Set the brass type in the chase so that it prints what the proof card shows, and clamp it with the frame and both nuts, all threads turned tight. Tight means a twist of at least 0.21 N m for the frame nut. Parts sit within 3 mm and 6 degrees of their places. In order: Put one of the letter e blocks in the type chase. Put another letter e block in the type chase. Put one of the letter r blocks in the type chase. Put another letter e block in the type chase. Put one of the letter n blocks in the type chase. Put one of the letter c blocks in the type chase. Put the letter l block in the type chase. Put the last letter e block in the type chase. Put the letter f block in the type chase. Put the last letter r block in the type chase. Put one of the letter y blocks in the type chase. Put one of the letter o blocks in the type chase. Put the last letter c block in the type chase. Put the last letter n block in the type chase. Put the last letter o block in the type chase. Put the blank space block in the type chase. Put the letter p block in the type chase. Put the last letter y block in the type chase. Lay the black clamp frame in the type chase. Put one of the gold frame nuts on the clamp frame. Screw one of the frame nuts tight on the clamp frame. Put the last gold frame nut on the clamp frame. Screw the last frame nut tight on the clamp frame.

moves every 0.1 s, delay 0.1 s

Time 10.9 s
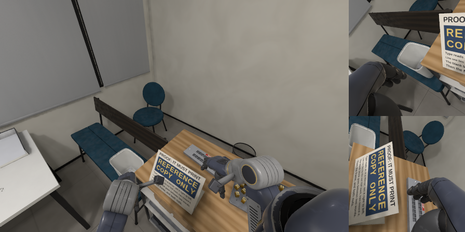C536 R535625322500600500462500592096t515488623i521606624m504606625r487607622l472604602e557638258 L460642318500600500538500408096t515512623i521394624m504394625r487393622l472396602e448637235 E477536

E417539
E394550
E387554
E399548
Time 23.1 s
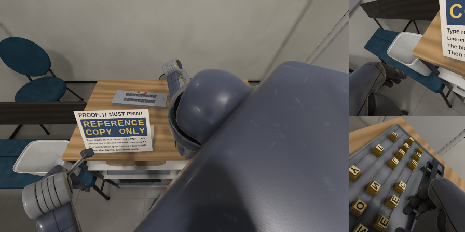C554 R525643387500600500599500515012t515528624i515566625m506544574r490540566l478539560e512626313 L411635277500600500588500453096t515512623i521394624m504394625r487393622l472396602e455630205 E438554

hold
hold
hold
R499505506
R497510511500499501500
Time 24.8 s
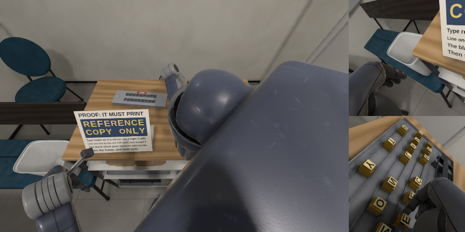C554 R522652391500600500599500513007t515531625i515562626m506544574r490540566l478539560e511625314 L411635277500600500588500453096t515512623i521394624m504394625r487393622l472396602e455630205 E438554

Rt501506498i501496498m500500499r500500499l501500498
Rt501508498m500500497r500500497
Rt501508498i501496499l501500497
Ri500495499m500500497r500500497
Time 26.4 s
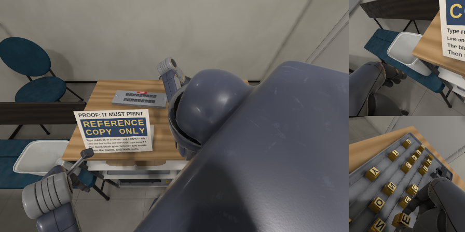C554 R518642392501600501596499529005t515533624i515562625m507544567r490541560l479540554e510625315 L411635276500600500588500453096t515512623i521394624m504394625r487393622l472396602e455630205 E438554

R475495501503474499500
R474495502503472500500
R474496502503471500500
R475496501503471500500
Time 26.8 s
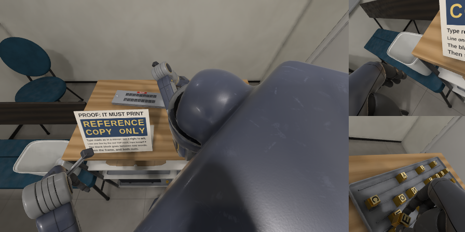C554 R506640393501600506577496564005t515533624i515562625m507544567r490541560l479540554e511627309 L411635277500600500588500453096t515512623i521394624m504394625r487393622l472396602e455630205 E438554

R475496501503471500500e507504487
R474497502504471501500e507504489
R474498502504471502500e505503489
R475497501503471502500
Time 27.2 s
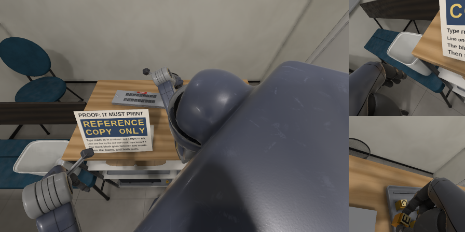C554 R493639395496599510536492593005t515533624i515562625m507544567r490541560l479540554e514630302 L411635277500600500588500453096t515512623i521394624m504394625r487393622l472396602e455630205 E438554

R475497502503471502500
R475498502503471502500
R476498502502471503500
R475498502502471503500
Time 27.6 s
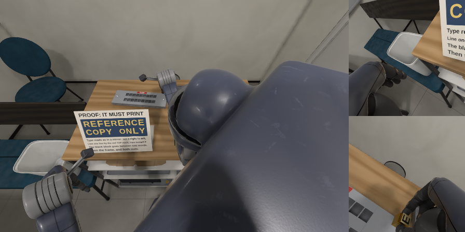C554 R483639396490599511497489599005t515533624i515562625m507544567r490541560l479540554e514630301 L411635277500600500588500453096t515512623i521394624m504394625r487393622l472396602e455630205 E438554

R475499503502471503500
R475499503502470503500
R475499503501470504500
R475499503501471504500
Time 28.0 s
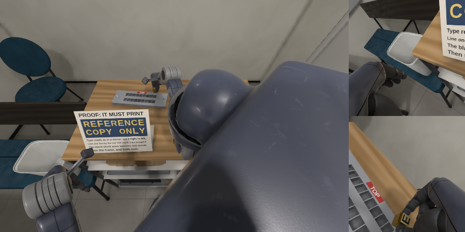C554 R471639398482598507454486588005t515533624i515562625m507544567r490541560l479540554e516629306 L411635277500600500588500453096t515512623i521394624m504394625r487393622l472396602e455630205 E438554

R475500503500471504500
R475501503500471503500
R474500503500471503500e501482534
R475501502499471504500
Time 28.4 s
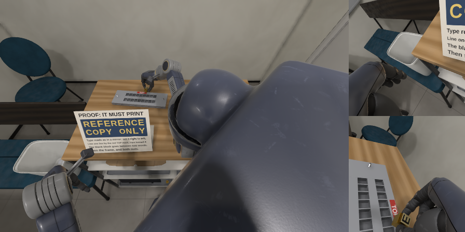C554 R459639399476597497422482560005t515533624i515562625m507544567r490541560l479540554e516624318 L411635277500600500588500453096t515512623i521394624m504394625r487393622l472396602e455630205 E438554

R477502503499473504500
R480502502499477503500
R485502501499480502500
R490502500499485502500
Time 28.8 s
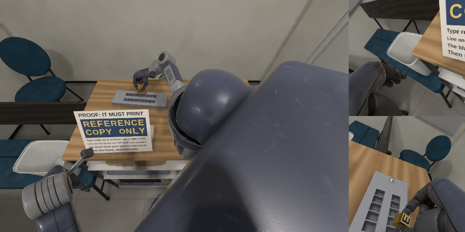C554 R449641400475596485405479522005t515533624i515562625m507544567r490541560l479540554e513611335 L411635276500600500588500453096t515512623i521394624m504394625r487393622l472396602e455630205 E438554

R495502500500489501500
R498501500500494500500
hold
R501499498
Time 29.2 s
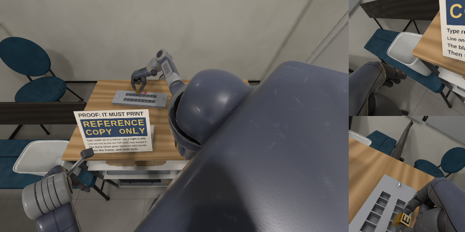C554 R447642401476595481403478512005t515533624i515562625m507544567r490541560l479540554e510607339 L411635276500600500588500453096t515512623i521394624m504394625r487393622l472396602e455630205 E438554

hold
R500499498
R498500498500501501500
R496503498499501501500
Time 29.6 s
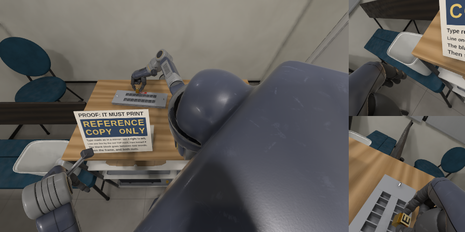C554 R447642401476595481403478513005t515533624i515562625m507544567r490541560l479540554e510607339 L411635276500600500588500453096t515512623i521394624m504394625r487393622l472396602e455630205 E438554

R497506498
R500507499
R501508499
R501507499
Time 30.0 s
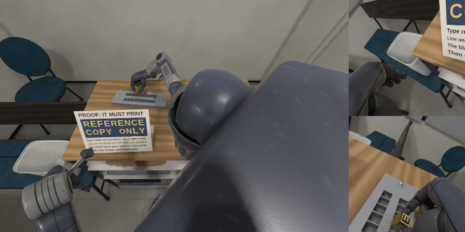C554 R446645401475595481404478514005t515533624i515562625m507544567r490541560l479540554e510607338 L411635276500600500588500453096t515512623i521394624m504394625r487393622l472396602e455630205 E438554

R501505498t502506499r500501499
R501503499
R502501501
R504500502501500499500
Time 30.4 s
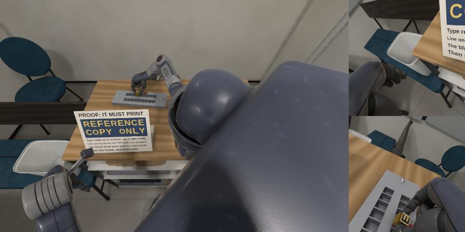C554 R446648401475595481404477514005t515533625i515562625m507544567r490541560l479540554e509607338 L411635276500600500588500453096t515512623i521394624m504394625r487393622l472396602e455630205 E438554

R501499499505501493500
R497500496509501487500
R495502495509500485500
R495503495506499486500t500504499
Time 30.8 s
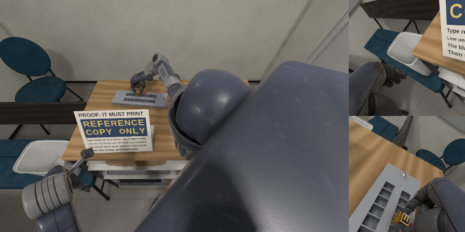C554 R446648401487599489401489513005t516534625i515563626m507544567r490542560l479540554e510609337 L411635276500600500588500453096t515512623i521394624m504394625r487393622l472396602e455630205 E438554

R496503497503500491500
R498502498
hold
hold
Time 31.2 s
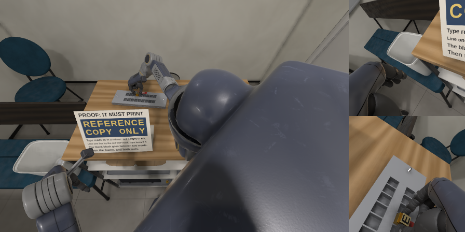C554 R445650400499600493401499513005t515533625i515562626m507544567r490542560l479540554e509609337 L411635276500600500588500453096t515512623i521394624m504394625r487393622l472396602e455630205 E438554

hold
hold
hold
hold
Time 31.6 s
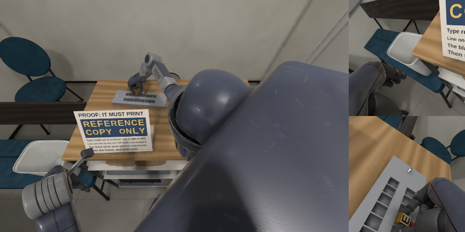C554 R445650400498600493401499512005t515533625i515562625m507544567r490542560l479540554e508609337 L411635276500600500588500453096t515512623i521394624m504394625r487393622l472396602e455630205 E438554

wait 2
Rt500503499i501497499
Rt500501500i500500501
Rt500499500i500502500
Rt500497500i499503500
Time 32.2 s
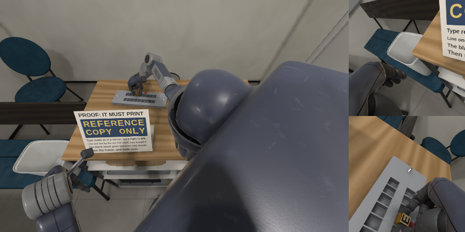C554 R445650400498600493401499512007t515532625i515564626m507544567r490542560l479540554e508609337 L411635276500600500588500453096t515512623i521394624m504394625r487393622l472396602e455630205 E438554

Rt500496500i500504499
R500499499t500495500
Ri500501500m500500502r500500502l500499502
Rt500498500m500501504r500500503l501498503
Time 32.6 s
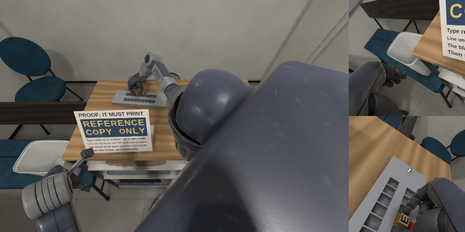C554 R445650400498600493401499512013t515527625i515567625m507544567r490541560l479540554e508609337 L411635276500600500588500453096t515512623i521394624m504394625r487393622l472396602e455630205 E438554

R500496498r500500503
R500492498m500501503l500499502
R501486499m500500502r500500502l500500502
R501480499
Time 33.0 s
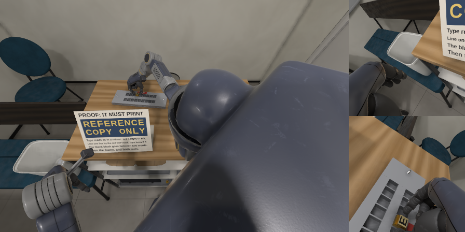C554 R445647400498600493401499512014t515527625i515567626m507545572r490541563l479538558e508608337 L411635276500600500588500453096t515512623i521394624m504394625r487393622l472396602e455630205 E438554

R503480498500502500500m499500502r500500502
R508486498500506500500l500500501
R515492497500511500500m500499501r500499501e513509492
R521494496501516500500m500499501
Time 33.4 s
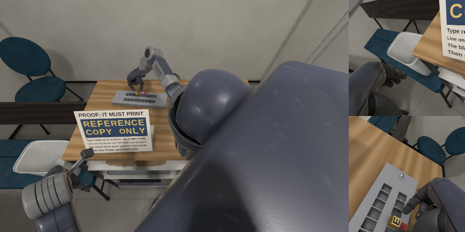C554 R448641400498600493402499522014t515527625i515567626m506544573r490541565l479538559e512610336 L411635276500600500588500453096t515512623i521394624m504394625r487393622l472396602e455630205 E438554

R526495495501520499500r500499501
R530496494500524499500
R532497495500527500500
R532497495501528500500
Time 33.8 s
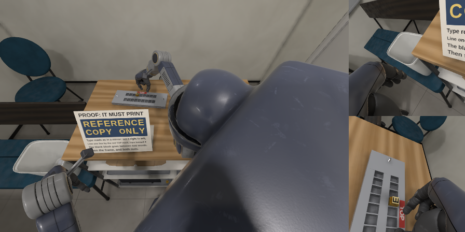C554 R461640398496600495416499555013t515527625i515567626m506543574r491540566l479538559e518619325 L411635276500600500588500453096t515512623i521394624m504394625r487393622l472396602e455630205 E438554

R531497495500529499500
R531498495500529499500
R532498495500529499500
R532498495500529499500
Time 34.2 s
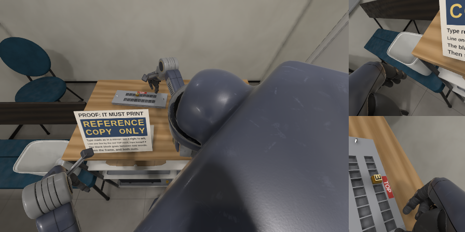C554 R473639397495600498444499583013t515527625i515567626m506543574r491540566l479538559e519624317 L411635277500600500588500453096t515512623i521394624m504394625r487393622l472396602e455630205 E438554

R532499494500529498500
R532500494500529498500
R531500495500529499500
R531500495500529499500
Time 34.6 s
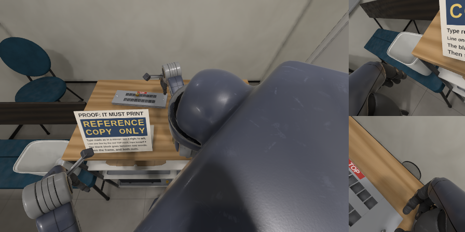C554 R487639395496600500486499599013t515527625i515567626m506543574r491540566l479538559e518628308 L411635277500600500588500453096t515512623i521394624m504394625r487393622l472396602e455630205 E438554

R531500495500529498500
R531500495499529499500e501501498
R531501495499529499500e502500500
R532501495500529499500
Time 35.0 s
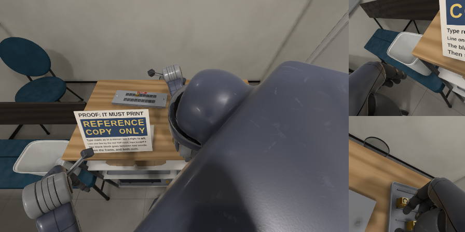C554 R501639393497600501530500595013t515527625i515567626m506543574r491540566l479538559e517629304 L411635277500600500588500453096t515512623i521394624m504394625r487393622l472396602e455630205 E438554

R531501495499529499500
R531501495499529499500
R531502496499529499500
R532502495499529499500
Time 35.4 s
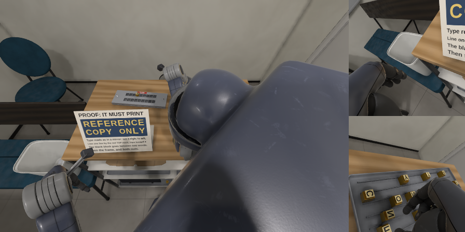C554 R515640391498600501569500572013t515527625i515567626m506543574r491540566l479538559e517629305 L411635277500600500588500453096t515512623i521394624m504394625r487393622l472396602e455630205 E438554

R531502495499528499500
R530503495499527499500
R526504496499525499500
R521504496500522500500
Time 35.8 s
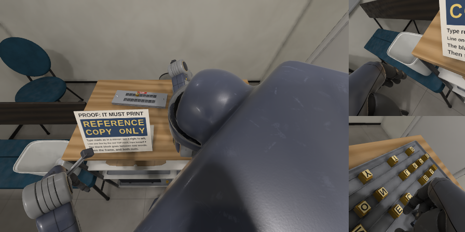C554 R530642389500600500594500533013t515527625i515567626m506543574r491540566l479538559e516627311 L411635277500600500588500453096t515512623i521394624m504394625r487393622l472396602e455630205 E438554

R516504497500517500500e503496509
R511504497499513500500
R506503498500509500500
hold
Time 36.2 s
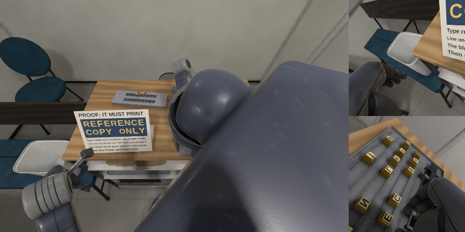C554 R535644388499600500599501513013t515527625i515567626m506543574r491540566l479538559e517625314 L411635277500600500588500453096t515512623i521394624m504394625r487393622l472396602e455630205 E438554

hold
hold
R500504506500499500500
R499510512
R499513510
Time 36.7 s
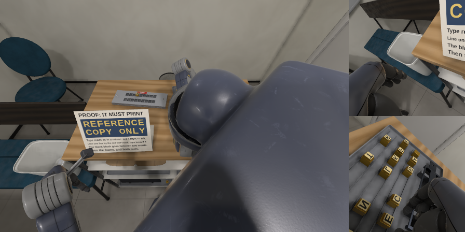C554 R535645390500600500599500512013t515527625i515567626m506543574r491540566l479538559e517625315 L411635277500600500588500453096t515512623i521394624m504394625r487393622l472396602e455630205 E438554

R499513505500499500500
R500511501
R500508499
hold
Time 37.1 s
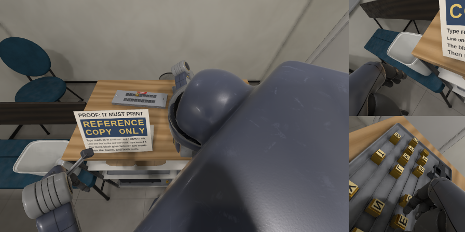C554 R535651393500600500599500513013t515527625i515567626m506543574r491540566l479538559e517625315 L411635277500600500588500453096t515512623i521394624m504394625r487393622l472396602e455630205 E438554

R500501499
Rt500506500i500495500
Ri500494500
Rt500506500i500494500
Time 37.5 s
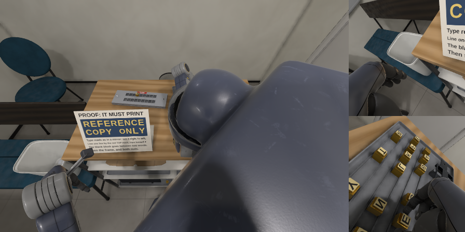C554 R534652393500600500599500513010t515529625i515565626m506543574r491540566l479538559e517625315 L411635277500600500588500453096t515512623i521394624m504394625r487393622l472396602e455630205 E438554

Rt500502499i500497499
Rt501506498i501494498m500500499r500500498l500501499
Rm500500497r500500497l501501498
Rl501500497
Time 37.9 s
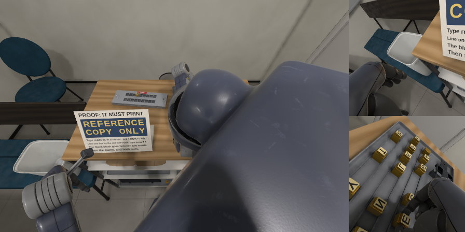C554 R534652393500600500599500513006t515532625i515561625m506544574r491540566l479539559e517625315 L411635277500600500588500453096t515512623i521394624m504394625r487393622l472396602e455630205 E438554

Rt500506499m500500497r500500497l501500497
Rm500500497
Rm500500497r499501498
Rm500500497l500501499
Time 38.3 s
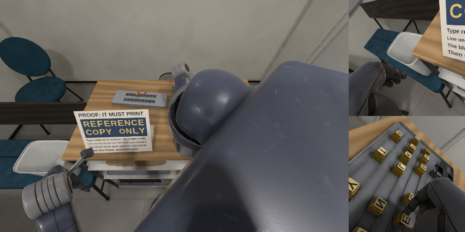C554 R534652393500600500599500513005t515532625i516561625m506544570r491540562l479539555e517625315 L411635277500600500588500453096t515512623i521394624m504394625r487393622l472396602e455630205 E438554

R501497499
R501493499
R501489499
R500483499
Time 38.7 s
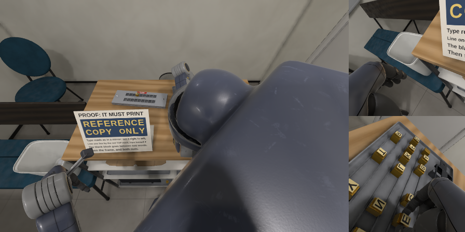C554 R535651393500600500599500513005t515532625i516561625m506544567r490541561l479540555e517625315 L411635276500600500588500453096t515512623i521394624m504394625r487393622l472396602e455630205 E438554

R499479499
R494483499500496499500
R487489499501491499500
R480492500501486499500
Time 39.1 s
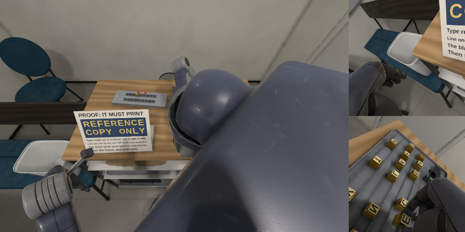C554 R533644393500600500599500515005t515532625i516561625m506544567r490541561l479540555e516624317 L411635276500600500588500453096t515512623i521394624m504394625r487393622l472396602e455630205 E438554

R474493501502482499500
R468494501502477499500
R465495501503474500500e501505488
R464495501503472500500
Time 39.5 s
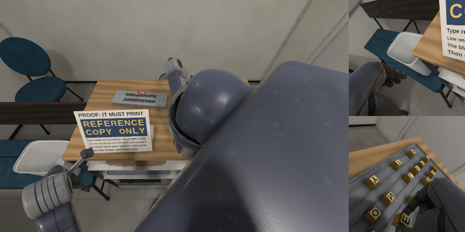C554 R522641394502600502591497542005t515532625i516561625m506544567r490541561l479540555e515626313 L411635276500600500588500453096t515512623i521394624m504394625r487393622l472396602e455630205 E438554

R465496501503471500500
R464496502504471500500
R464496502504471500500
R465497501503471501500
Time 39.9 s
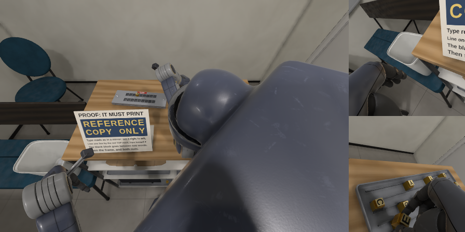C554 R506640396500600508564494576005t515532625i516561625m506544567r490541561l479540555e516628307 L411635277500600500588500453096t515512623i521394624m504394625r487393622l472396602e455630205 E438554

R465497501503471502500
R465497502503471502500
R465498502503471502500
R465498502503471503500
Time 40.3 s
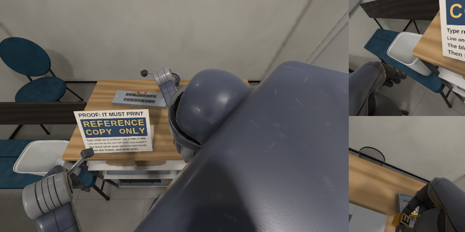C554 R487639397494599511519491598005t515532625i516561625m506544567r490541561l479540555e516629304 L411635277500600500588500453096t515512623i521394624m504394625r487393622l472396602e455630205 E438554

R465498502503471503500e506498506
R466498503502471503500
R466499503502471503500
R465499502502471503500
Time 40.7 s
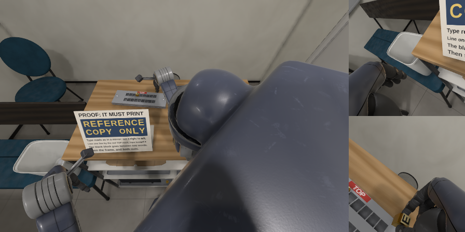C554 R473639398487599510481488597005t515532625i516561625m506544567r490541561l479540555e518628307 L411635277500600500588500453096t515512623i521394624m504394625r487393622l472396602e455630205 E438554

R465499502501471504500
R465499503500470504500
R465500503500470504500
R465500504500471504500
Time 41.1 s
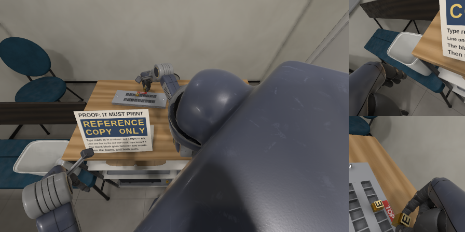C554 R455639400478598502436484575005t515532625i516561625m506544567r490541561l479540555e518623319 L411635277500600500588500453096t515512623i521394624m504394625r487393622l472396602e455630205 E438554

R465500504500471504500
R465501503500472504500
R468502503499473503500
R473502502499476503500
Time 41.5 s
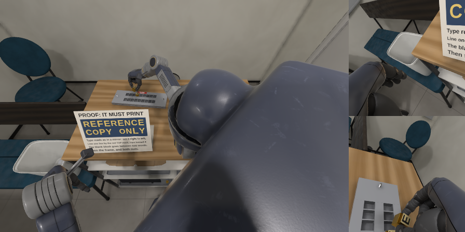C554 R441640401475597493413481546005t515532625i516561625m506544567r490541561l479540555e514615330 L411635276500600500588500453096t515512623i521394624m504394625r487393622l472396602e455630205 E438554

R478501502499480503500
R485502501499485502500
R491502500499489501500
R497501499500494500500t502506498r500501499
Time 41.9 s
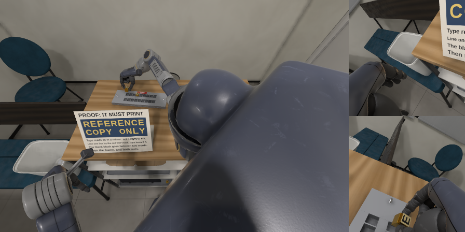C554 R431642402475595482404478515005t515532625i516561625m506544567r490541561l479540555e503601343 L411635276500600500588500453096t515512623i521394624m504394625r487393622l472396602e455630205 E438554

hold
R501499498
hold
hold
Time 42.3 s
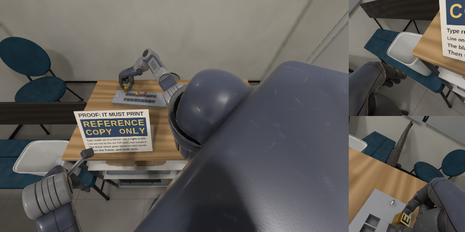C554 R430642402476595482403478512005t516532624i516561625m506544567r490542560l479540555e503600343 L411635276500600500588500453096t515512623i521394624m504394625r487393622l472396602e455630205 E438554

hold
R501504499500499501500
R501509499499497502500
R501510499
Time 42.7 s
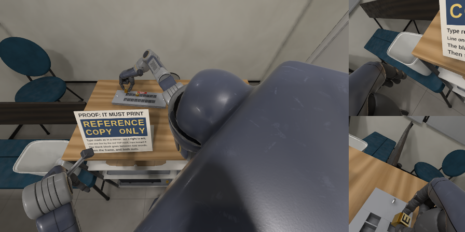C554 R430645403475595481403477510005t516532624i516561625m506544567r490542560l479540555e501599344 L411635276500600500588500453096t515512623i521394624m504394625r487393622l472396602e455630205 E438554

R501508498
R500505498
R501502498t500506499
R503500500
